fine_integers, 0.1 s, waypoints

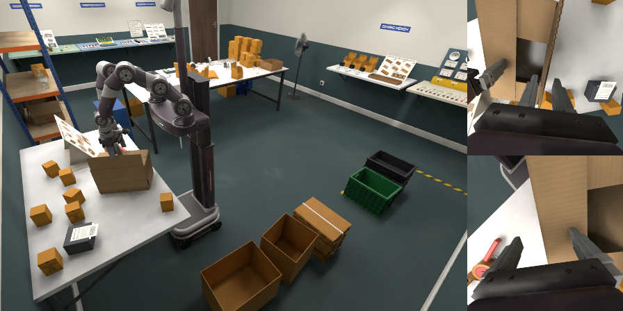R 379 -85 971, -11 7 -99, 47 88 1, 94. L 451 66 1056, 0 0 -100, 47 88 0, 30. Base. Camera 598 1332 1854, -51 -63 -59, -79 61 3
37940,-8463,97114,-7230,-29293,-678,9400,45148,6626,105591,7575,30467,-1,3017,0,0,0

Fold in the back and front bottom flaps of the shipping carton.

37786,-8565,96654,-7259,-29189,-420,9400,47989,11795,107319,7857,30506,10,9400,-13,28,1
